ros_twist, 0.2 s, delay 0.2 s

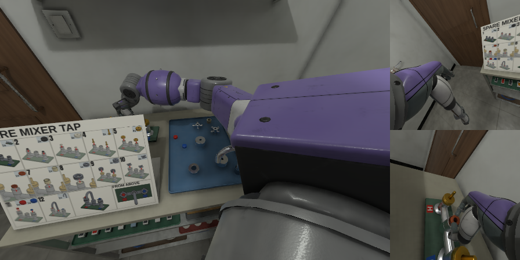R 641 -329 90, 0 0 -100, 100 -1 0, 10, tips 18 29 107, 18 63 108, 6 44 66, -10 42 58. L 401 291 319, 0 0 -100, -100 0 0, 96, tips 15 12 123, 21 -106 124, 4 -106 125, -13 -107 122. Base. Head -60 43. Camera 124 -72 483, 37 -64 -68, -86 -51 0

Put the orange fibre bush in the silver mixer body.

right_twist: {linear: {x: -0.003, y: -0.007, z: -0.020}, angular: {x: 0.09, y: 0.27, z: 0.00}}
right_gripper: {position: 0.005}
right_thumb: {thumb_x: 0.000, thumb_y: 0.000, thumb_z: 0.000}
right_index: {index_x: 0.000, index_y: 0.000, index_z: 0.000}
right_middle: {middle_x: 0.000, middle_y: 0.000, middle_z: 0.000}
right_ring: {ring_x: 0.000, ring_y: 0.000, ring_z: 0.000}
left_twist: {linear: {x: 0.000, y: 0.000, z: 0.000}, angular: {x: 0.00, y: 0.00, z: 0.00}}
left_gripper: {position: 0.096}
left_thumb: {thumb_x: 0.000, thumb_y: 0.000, thumb_z: 0.000}
left_index: {index_x: 0.000, index_y: 0.000, index_z: 0.000}
left_middle: {middle_x: 0.000, middle_y: 0.000, middle_z: 0.000}
left_ring: {ring_x: 0.000, ring_y: 0.000, ring_z: 0.000}
cmd_vel: {linear: {x: 0.000, y: 0.000}, angular: {z: 0.00}}
head: {pan: 0.00, tilt: 0.00}
